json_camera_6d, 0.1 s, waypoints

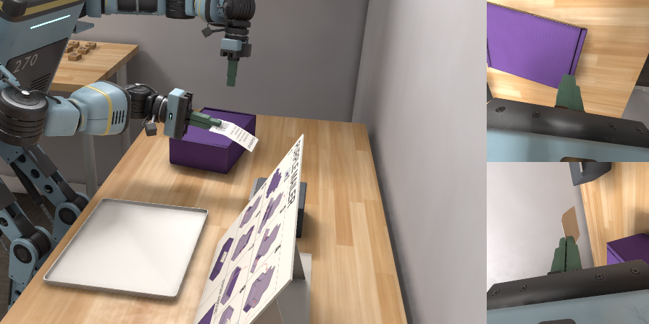R -67 -90 1306, 95 28 -13, -19 86 48, 0. L -35 -230 1555, -11 96 26, 29 -22 93, 0. Base. Camera 656, 4 -89 -45
{"right": {"position": [-0.067, -0.090, 1.306], "rotation": [-0.246, 0.428, -0.870, -0.187, 0.859, 0.476], "gripper": 0.000}, "left": {"position": [-0.035, -0.230, 1.555], "rotation": [-0.951, -0.180, 0.252, 0.289, -0.220, 0.932], "gripper": 0.000}, "base": [0.000, 0.000, 0.000]}

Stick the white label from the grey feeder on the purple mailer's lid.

{"right": {"position": [-0.080, -0.105, 1.336], "rotation": [-0.261, 0.426, -0.866, -0.187, 0.858, 0.478], "gripper": 0.005}, "left": {"position": [-0.035, -0.230, 1.556], "rotation": [-0.951, -0.177, 0.254, 0.289, -0.215, 0.933], "gripper": 0.000}, "base": [0.000, 0.000, 0.000]}
